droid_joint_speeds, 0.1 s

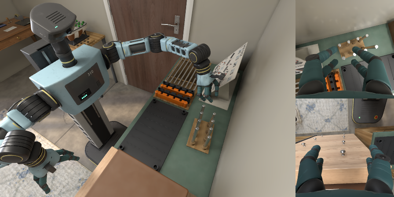R joints 134 96 -108 135 -74 111 133, 301 -341 255, 0 0 -100, 0 100 0, 112, tips 19 -66 131, 19 66 131, -19 66 131, -19 -66 131. L joints 96 45 -82 72 83 -77 106, 657 281 268, 45 -9 -89, -20 -98 0, 34, tips 19 25 131, 19 -25 131, -19 -25 131, -19 25 131. Torso joints 619. Base. Camera 707 -274 835, -41 52 -75, 83 55 -7

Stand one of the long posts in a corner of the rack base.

[0.00, 0.00, 0.00, 0.01, 0.00, 0.00, 0.01, 0.00, 0.000, 0.000, 0.000, 0.000, 0.000, 0.000, 0.000, 0.000, 0.000, 0.000, 0.000, 0.000, -0.04, 0.03, -0.01, 0.02, -0.01, 0.04, -0.01, 0.70, 0.000, 0.000, 0.000, 0.000, 0.000, 0.000, 0.000, 0.000, 0.000, 0.000, 0.000, 0.000, 0.000, 0.000, 0.000, 0.00]
